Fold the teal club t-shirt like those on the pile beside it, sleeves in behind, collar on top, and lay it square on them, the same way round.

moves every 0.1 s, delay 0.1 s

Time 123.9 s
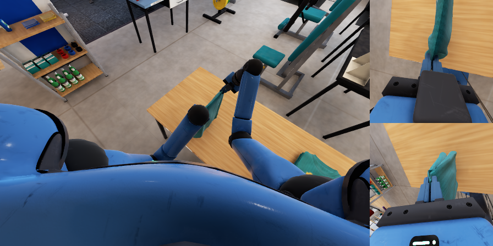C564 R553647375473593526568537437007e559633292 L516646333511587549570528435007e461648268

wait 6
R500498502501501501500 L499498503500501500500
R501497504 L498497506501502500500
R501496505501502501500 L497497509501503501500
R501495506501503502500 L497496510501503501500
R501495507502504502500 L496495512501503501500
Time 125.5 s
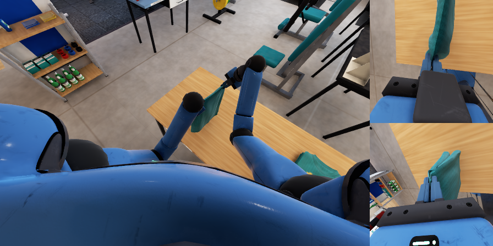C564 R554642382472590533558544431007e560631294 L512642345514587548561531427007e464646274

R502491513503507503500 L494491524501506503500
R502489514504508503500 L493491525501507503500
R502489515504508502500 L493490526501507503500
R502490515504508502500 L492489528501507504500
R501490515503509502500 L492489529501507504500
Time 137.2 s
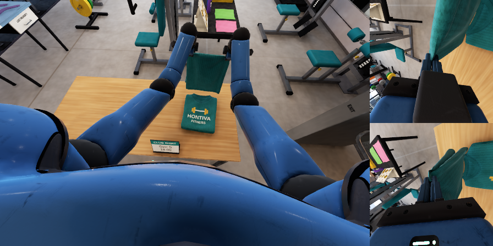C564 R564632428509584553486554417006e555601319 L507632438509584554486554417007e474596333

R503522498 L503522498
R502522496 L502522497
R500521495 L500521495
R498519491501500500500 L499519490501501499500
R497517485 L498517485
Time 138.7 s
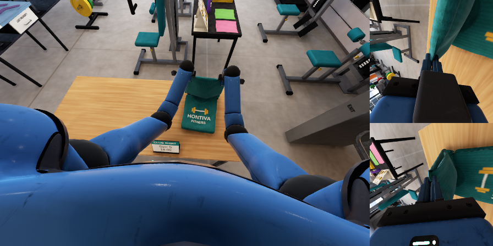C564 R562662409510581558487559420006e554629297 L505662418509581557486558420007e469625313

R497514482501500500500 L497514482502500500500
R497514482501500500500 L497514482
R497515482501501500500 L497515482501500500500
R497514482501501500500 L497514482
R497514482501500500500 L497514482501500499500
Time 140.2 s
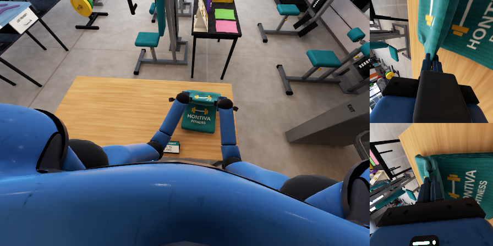C564 R557686379510579561486562422006e552646265 L500687389510579561487561422007e459645283

R497515483 L497515483
R497516483 L497515483
R497516483499500500500 L497516482499500500500
R497515482 L497515483
R497515482 L497515483499501500500
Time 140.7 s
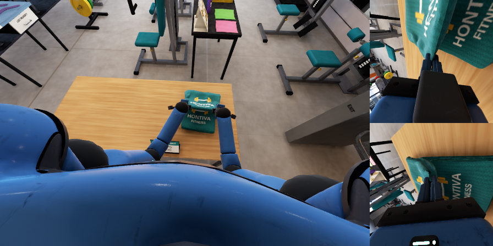C564 R556695370510579560487561422006e552649256 L498695380510579560487561422007e455648274

R497515482499500500500 L497515482
R497515482 L497515482
R497515482 L497515482499500501500
R497514482499500501500 L497514482
R497513483 L497513483499500500500
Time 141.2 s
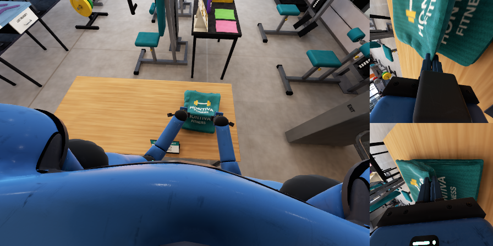C564 R554703361510580559487560421006e552650247 L497703371510580559486560421007e452649267

R497512484499500500500 L497513483
R497512484499500500500 L497512484499500500500
R497511485498500501500 L497511485498500501500
R497510486 L498509487
R498509487498500500500 L498509487498500500500
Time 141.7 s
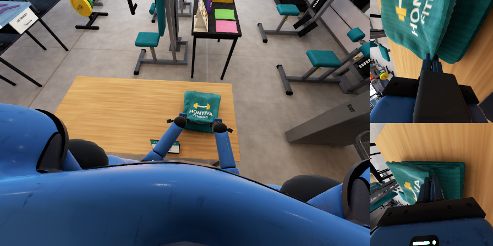C564 R553710353509582557486558420006e552650240 L495710362509582557486558420007e449650261

R498508488 L498508488
R498506490499500500500 L498506490499501500500
R499505491498500501500 L498506491498501501500
R499505492 L499505492
R499505493 L499504493
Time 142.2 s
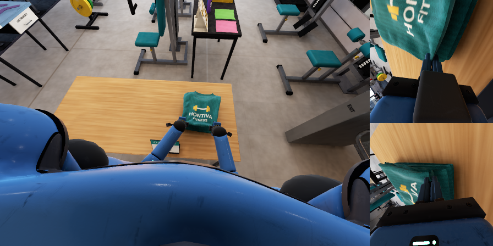C564 R552714346509583555486555418006e552650236 L494714356509583554486555418007e447650258

R499504494499500500500 L499503494499500500500
L500502497
hold
hold
hold
hold
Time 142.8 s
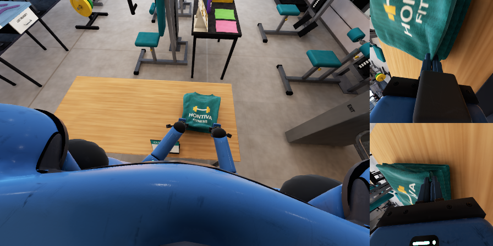C564 R551716344509584554486555417006e552650235 L494716354509584554486554417007e446650256

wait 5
R499500499 L498500499
R497500499
R497500499 L497500499
R498500498500500500509 L497500498500500500509
R498500497 L498500497
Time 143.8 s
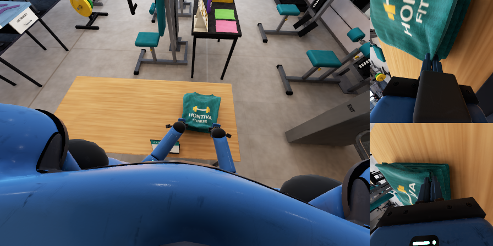C564 R551716344509584554486555417006e552650235 L493716354509584554486554417007e446650256

R499499497500500500519 L499499497500500500519
R499497496 L499497496
R499497495500500500522 L499496495500500500525
R499497495499500500500 L500496495499500500500
R499496495498500500506 L500497495498500501506
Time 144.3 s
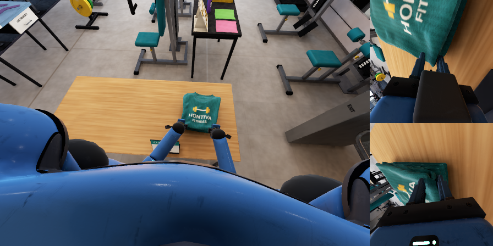C564 R550715342509584554486555417036e552650233 L492715352509584554486554417036e445650254

R499496494497500501500 L499497494497500501500
R499497494496500501500 L499497493496500501500
R499495494494500501500 L499495493495500501500
R499493494493500501500 L498493494494500501500
R502490494493500501500 L496490495493500501500
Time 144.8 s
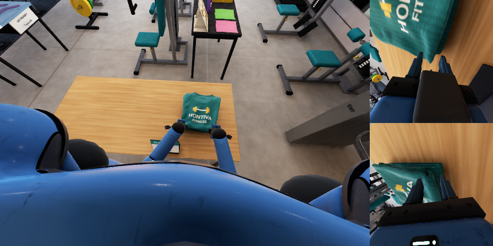C564 R549713339508587548485548414042e552650232 L492713349508587548485549414042e444650254

R505487494494500501503 L494487497493500501503
R508483495494500501500 L492483498493500501500
R509481497493500501500 L490481500493500501500
R510480499493500501500 L490480502493500501500
R510481500493500501500 L491481504493500501503
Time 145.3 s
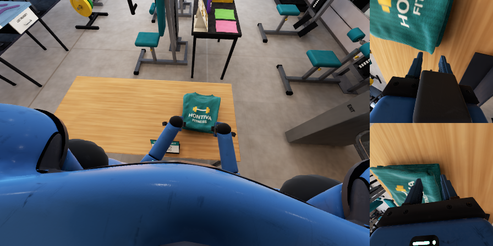C564 R552705336506593537485537408045e552650235 L488705347506593536484537408042e446650256

R508484502494500501500 L493484505494500501500
R506488502495500501500 L495488504495500501500
R504494501 L497493502
hold
R500499500
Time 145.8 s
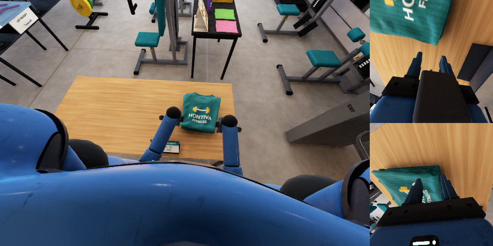C564 R556698336504596528484528405045e552650241 L485698349505596527484528405045e448650261

hold
hold
hold
R499501501 L500501501
R499501501
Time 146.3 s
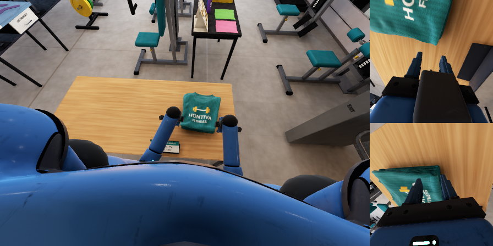C564 R556698337504596528484528405045e552650241 L485697349505596527484528405045e448650261

L500501500
R500500500
hold
hold
R503499505500500500497 L499499505500500500496
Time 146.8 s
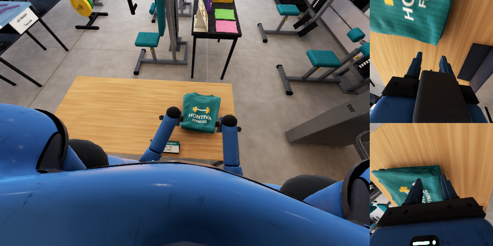C564 R556698337504596528484528405045e552650241 L485698349505596527484528405045e448650261

R506499510500500500493 L499498510500500500492
R508498514 L499498516501500500500
R509498518501500499488 L499497520501500500492
R512497523 L499497524501500500500
R514496526502500500494 L499496528502500500494
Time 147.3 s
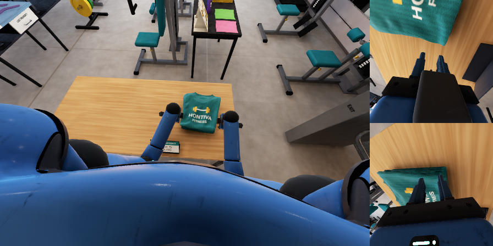C564 R559697343505596528484529405032e552650247 L484697355505596528484528406032e450649266

R515496529 L499496531502500500500
R515496531502500500494 L499496533502500500494
R514496533502500499500 L499496534502500500500
R514496533502501499496 L500496534502500499496
R513496532 L500496533502500499500
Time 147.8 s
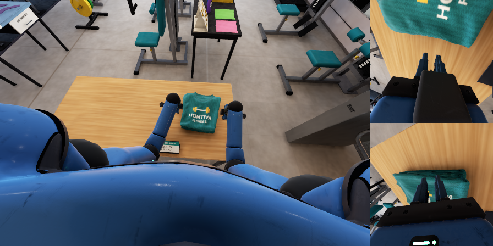C564 R567696359505595531484531406020e555647262 L484695373505595531484532407020e454646279

R512496532502500500496 L500496533502500500495
R512496533503500499500 L500496533503500500500
R511496533503500499497 L500496534
R510496534503500500500 L501497534502500500500
R510497534503500500500 L501497534503500500496
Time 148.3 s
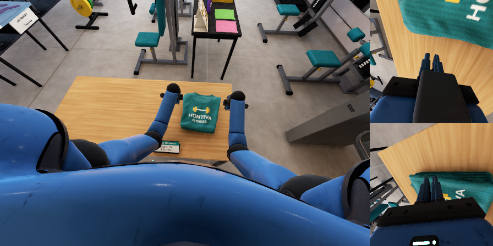C564 R575694380506593535484536408008e558641278 L484693393506594535484535408011e457640294

R510497534 L501497533503500499500
R510496534502500499500 L502496533503500499500
R508496532503500499500 L503496531503500500500
R507497529503500500492 L503497529502500500495
R506498526503500500500 L502498525502500499500
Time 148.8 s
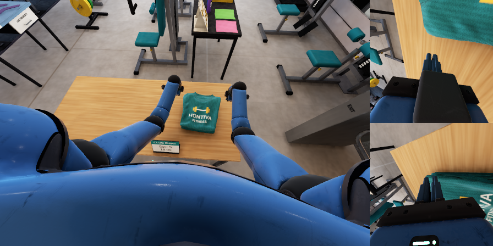C564 R580692398506592539485540409008e562630295 L485692411506592539484540410000e460630310

R505498522 L502498521502500499500
R503498517501500499500 L501498516
R502498512501500499500 L501498512501500500500
R501499506501500500500
L500499501
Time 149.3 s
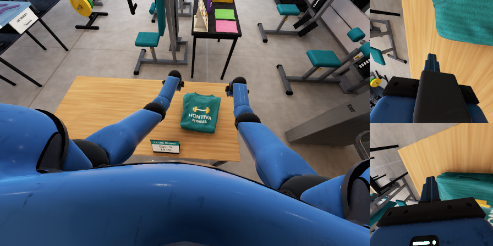C564 R582692408507591542485542411000e564619307 L486692421507591541484542410000e462620321

hold
hold
hold
hold
R499499499 L500499499
hold
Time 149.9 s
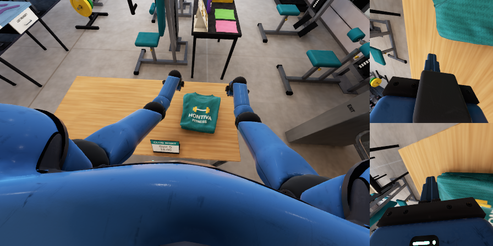C564 R582692408507591542485542411000e564618307 L486692421507591541484542411000e462619321

hold
hold
R500501500 L500501500
R500507500e500507500 L500507500e500508499
R500514500e500516499 L500514500e500517498
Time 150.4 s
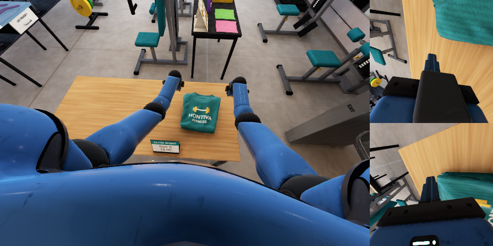C564 R582692408507591542485542411000e564618307 L486692421507591541484542411000e462619321

R500520500e500521500 L500521500e500522499
R501524500e500520501 L500524501e500520501
R500526500e501519502 L500526500e500520501
R500523500e500519501 L500523500e500521500
R500521500e500521500 L500521499e500522499
